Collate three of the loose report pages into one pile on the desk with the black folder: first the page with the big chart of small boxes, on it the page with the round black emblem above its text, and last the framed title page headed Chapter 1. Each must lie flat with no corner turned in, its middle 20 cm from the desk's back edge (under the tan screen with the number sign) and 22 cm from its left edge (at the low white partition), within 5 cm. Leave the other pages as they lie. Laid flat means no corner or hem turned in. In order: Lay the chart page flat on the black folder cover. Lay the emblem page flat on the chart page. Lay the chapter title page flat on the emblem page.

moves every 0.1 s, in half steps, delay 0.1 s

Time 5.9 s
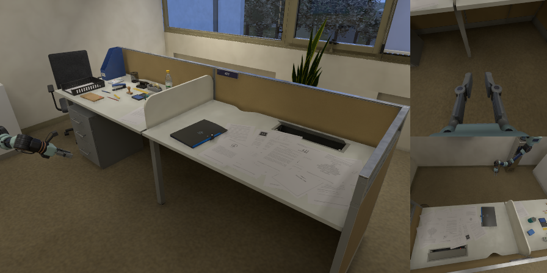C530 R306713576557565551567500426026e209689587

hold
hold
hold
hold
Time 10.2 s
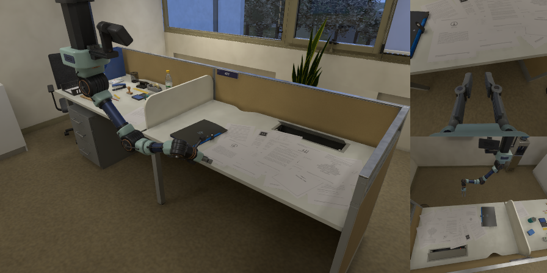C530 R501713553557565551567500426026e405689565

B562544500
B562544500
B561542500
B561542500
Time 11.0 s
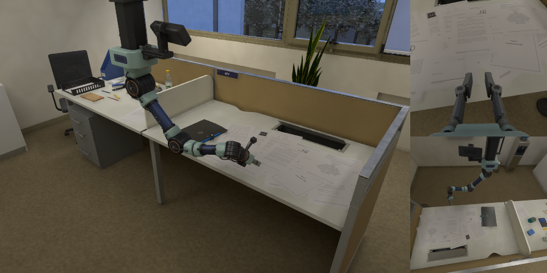C530 R566713546557564551567500425026e473689557

B550536499
B549534500
B547533500
B543530500
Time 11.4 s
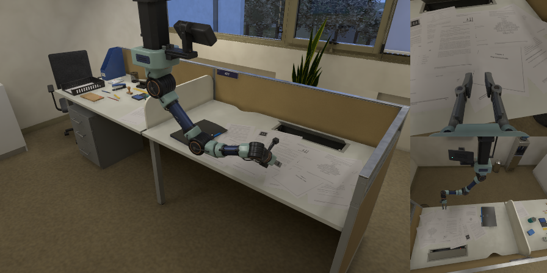C530 R592713543557564551567500425026e498689554

B541529500
B540528500
B537526500
B534524499
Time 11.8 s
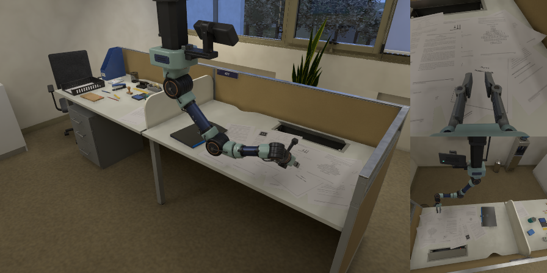C530 R612713540557565551567500425026e518689552

B530521500
B527519500
B525517500
B522515500
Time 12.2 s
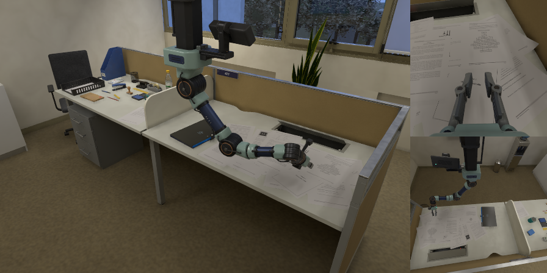C530 R627713538557565551567500425026e532689550

B518513500
B515511500
B512508500
B509506500
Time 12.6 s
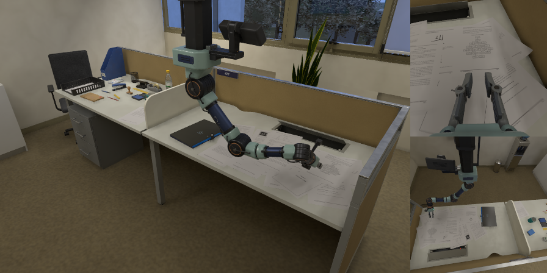C530 R636713538557565551567500425026e540689549

B506504500
hold
hold
hold
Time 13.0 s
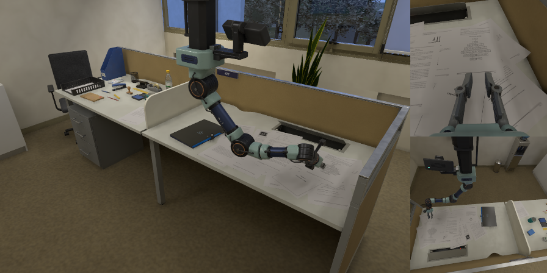C530 R638713537557565551567500425026e542689549

hold
hold
R505510507
R513522516
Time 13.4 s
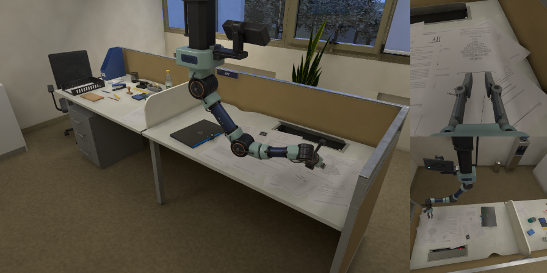C530 R638714537557565551566500425026e542689549

R521536528500498500500
R529546534
R531554538500498500500
R531556538
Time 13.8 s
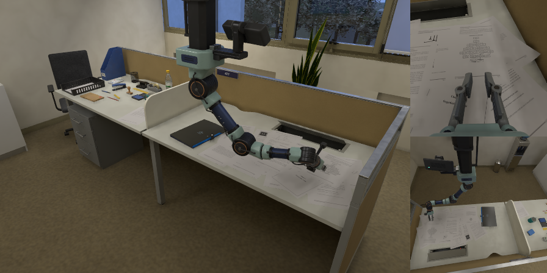C530 R644723544556565552568500426026e545688552

R526556532
R519554524500500500500
R510548513
R508544506
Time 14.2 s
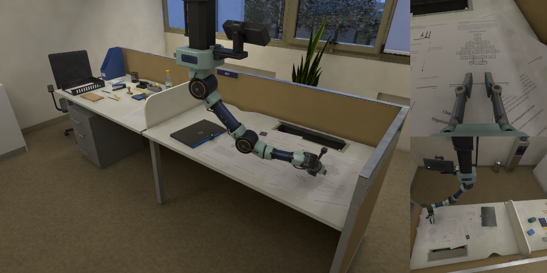C530 R648733549556564553568501427026e548686553

R503538503498500499500
R500530500
R498520499
hold
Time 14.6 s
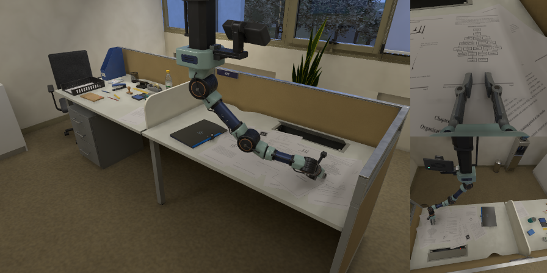C530 R649738549557563553569499427026e550684552

hold
hold
R493512502
R494506501
hold
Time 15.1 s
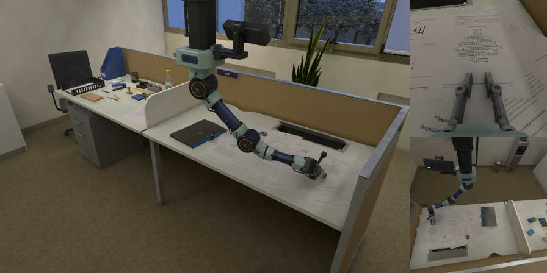C530 R649738549557564552568499427026e549685553

R497506500500500503490
R496506502500500503490
R496506502499500502490
R495506503499500502491
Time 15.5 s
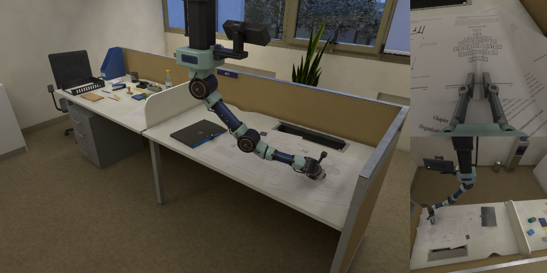C530 R649738549556564552568499427015e550685553

R497506500499500502492
R497506500500500503495
hold
R497506500
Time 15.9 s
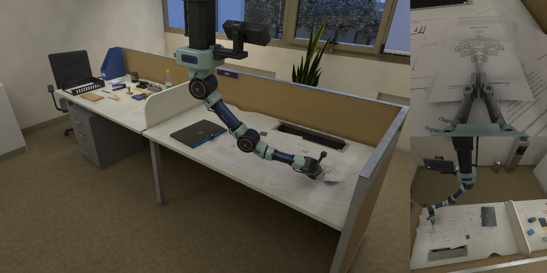C530 R649738550556564553568500427002e550685553

hold
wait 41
R497502500
R498492499
R498476499
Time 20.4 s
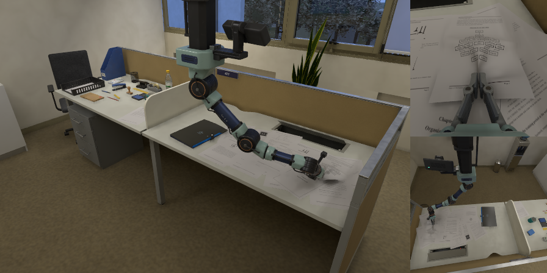C530 R649738550556564553568500427002e550685553

R500452500
R500434500501500498500
R500418500504500495500
R500406500505500494500
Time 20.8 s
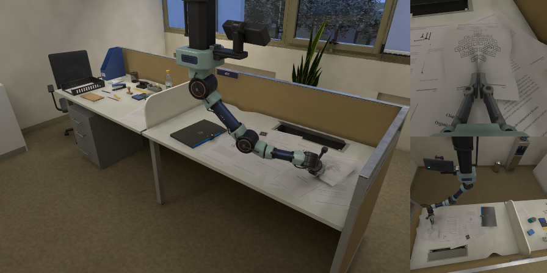C530 R649728549556564552568500427002e548687554

R502400501505500494500
R502400501507498495500
R502398501507498495500
R502398501507498495500
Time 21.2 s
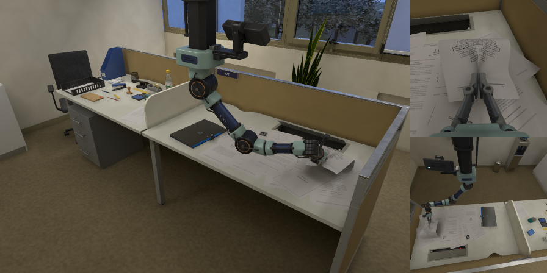C530 R649707550559560554568500427002e548686553

R502408501507500495500
R502418501507500495500
R500440500504498495500
R500456500503498497500
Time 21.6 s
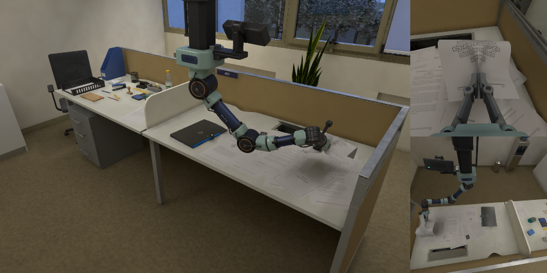C530 R649689550561556556568500427002e550683551

R500478500
hold
hold
hold
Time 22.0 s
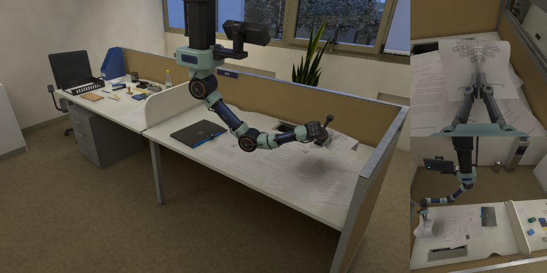C530 R649685550561555557568500427002e551682550

hold
hold
hold
hold
